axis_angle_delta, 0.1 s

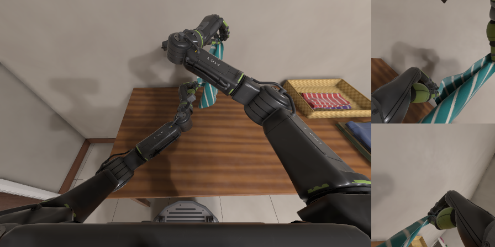R 671 -125 1151, 48 -67 -56, 57 -24 78, 0, tips 14 38 125, 20 48 125, 3 47 125, -13 47 122, -28 49 109. L 640 -54 961, 73 -68 -11, -68 -70 -21, 0, tips 16 -42 126, 23 -52 126, 4 -49 126, -12 -47 122, -28 -49 109. Base. Head 0 52. Camera 99 0 1355, 61 0 -79, 0 -100 0

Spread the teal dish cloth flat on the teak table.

right position: 0.1 -0.2 -0.5; rotation: 0.54 0.26 0.80 6.1; thumb: 0.3 2.1 -0.9; index: 0.0 -1.1 -0.4; middle: 0.1 -0.4 -0.2; ring: 0.0 0.0 0.0; little: 0.0 0.0 0.0
left position: 0.3 1.3 0.4; rotation: 0.01 0.93 -0.37 2.7; gripper: 0.0; thumb: 0.1 -2.2 -0.8; index: -0.3 1.5 -0.6; middle: 0.0 0.5 -0.3; ring: 0.0 0.0 0.0; little: 0.0 0.0 0.0
base: 0.0 0.0 0.0
head: 0.1 -0.1
